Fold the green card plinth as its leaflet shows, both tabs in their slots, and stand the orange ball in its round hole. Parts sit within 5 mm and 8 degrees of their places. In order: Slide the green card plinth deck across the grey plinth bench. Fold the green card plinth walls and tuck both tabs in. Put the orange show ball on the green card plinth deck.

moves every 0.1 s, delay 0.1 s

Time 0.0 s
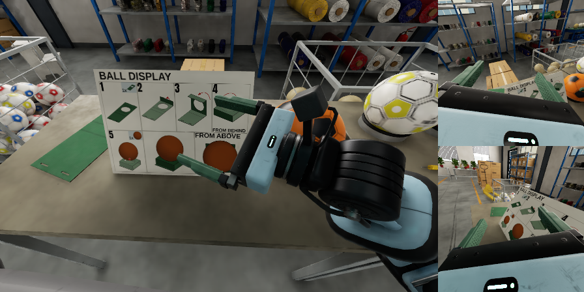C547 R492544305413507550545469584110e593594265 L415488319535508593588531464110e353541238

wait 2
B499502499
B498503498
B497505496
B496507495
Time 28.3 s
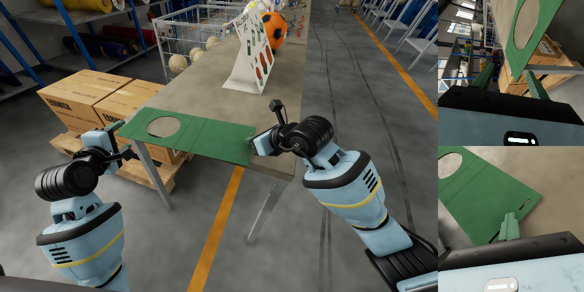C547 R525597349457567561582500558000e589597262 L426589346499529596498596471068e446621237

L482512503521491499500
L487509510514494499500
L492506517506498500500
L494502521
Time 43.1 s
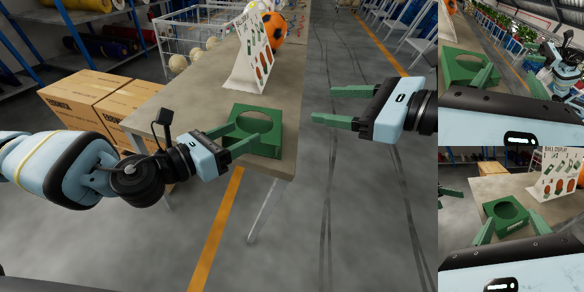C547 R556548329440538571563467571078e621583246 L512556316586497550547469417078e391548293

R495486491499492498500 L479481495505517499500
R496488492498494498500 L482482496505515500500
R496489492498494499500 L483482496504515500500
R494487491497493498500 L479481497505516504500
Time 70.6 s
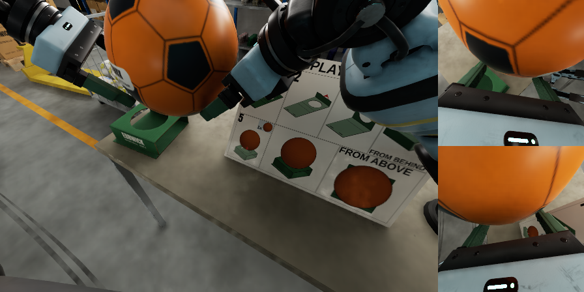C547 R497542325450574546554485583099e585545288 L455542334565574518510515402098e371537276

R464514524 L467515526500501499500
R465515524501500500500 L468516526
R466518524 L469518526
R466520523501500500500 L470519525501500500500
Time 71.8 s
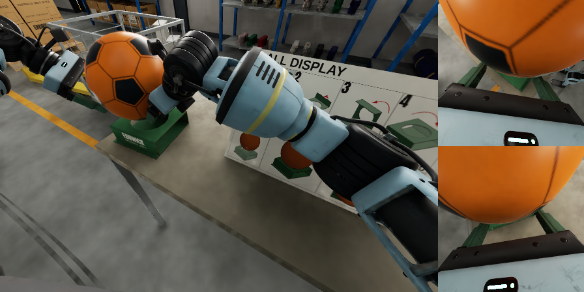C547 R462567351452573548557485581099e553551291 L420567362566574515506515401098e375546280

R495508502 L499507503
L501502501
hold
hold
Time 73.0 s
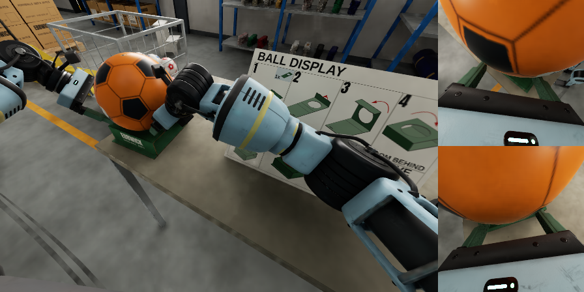C547 R460579353451573548556484581098e552557290 L419579365567573516507515401098e375551280

L501502500
hold
hold
hold
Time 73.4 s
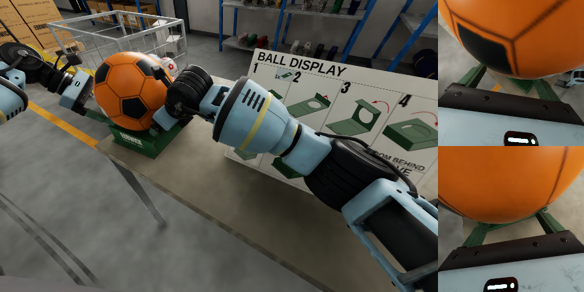C547 R460580353451573548556484581098e552558290 L419580364567573516507515401098e375551280

R504502500 L495500501
R509502499499500499500 L489500503500499501500
R516500497 L484499504
R519496495500500500500 L482497504
R517492493 L483491500
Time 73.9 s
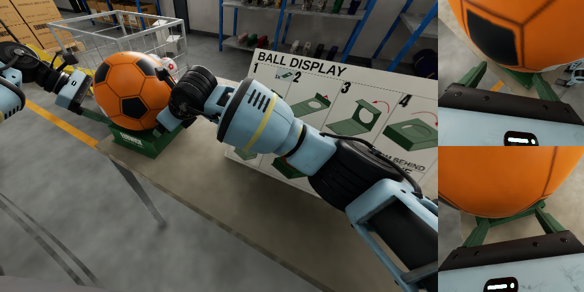C547 R465580352451573547556484582098e558559290 L414580366566573516507515401098e376550281

R514487490500499500500 L485485495500499500500e493490495
R516478485500498500500 L481478490500498500500
R520472482500498500500 L477472486500498500500
R523468481500497500500 L475468485500498500500
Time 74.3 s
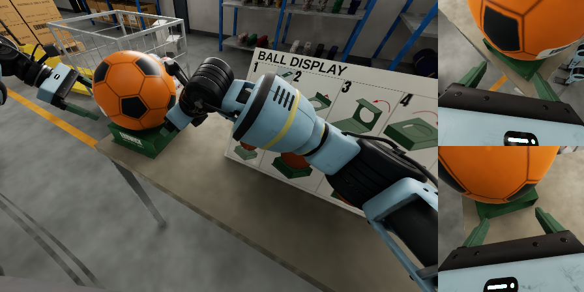C547 R471574347450573547555484582098e564557290 L407573364566573517509515402098e373546278

R523469481499497499500 L474468485500497500500
R523468482499497499500 L474469484500497500500
R522469482 L475469484500498500500
R519475485500498500500 L480475487500499500500
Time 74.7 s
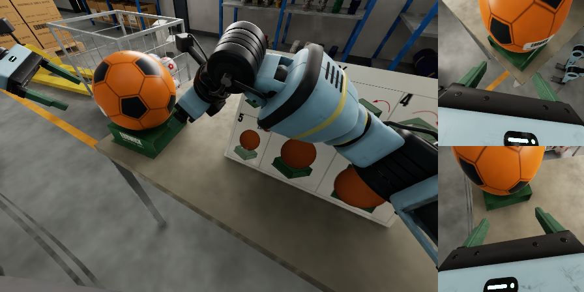C547 R481558338449573545551484585098e575551290 L395558356565573520513516402098e367540272

R513482490 L485483491500499500500
R507491496 L492492495
hold
hold
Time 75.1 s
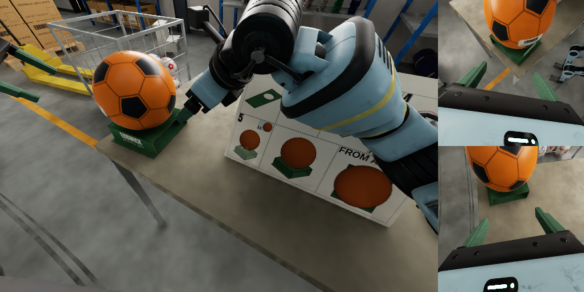C547 R486551334448573544550484585098e579549290 L390551353565573521514516402098e366538270

hold
hold
hold
hold
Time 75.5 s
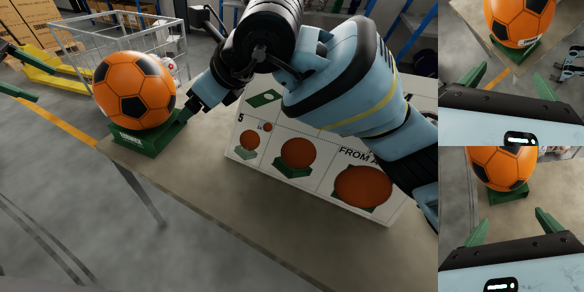C547 R486551334448573544550484585098e579549290 L390551353565573521514516402098e366538270

hold
hold
hold
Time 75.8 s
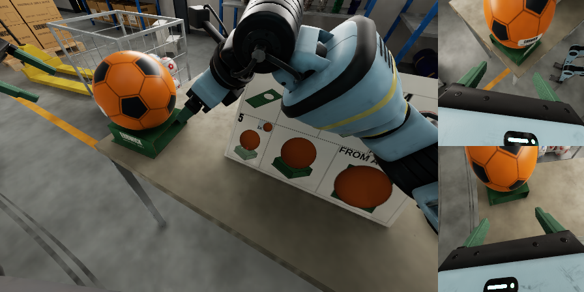C547 R486552335448573544550484585098e579548290 L390551353565573521514516402098e366538270

hold
hold
hold
hold
hold
L500499500
done
